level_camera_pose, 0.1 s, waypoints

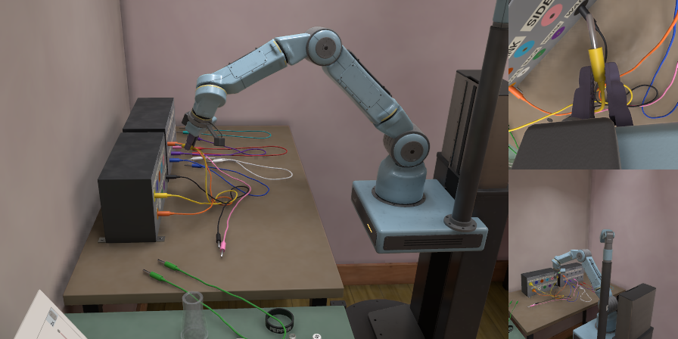R -185 579 1391, -37 91 19, 45 0 89, 12. Base. Camera 748, 1 43 90, 100 -1 0
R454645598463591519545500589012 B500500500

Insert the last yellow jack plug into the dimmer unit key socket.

R453645618460591512529500596001
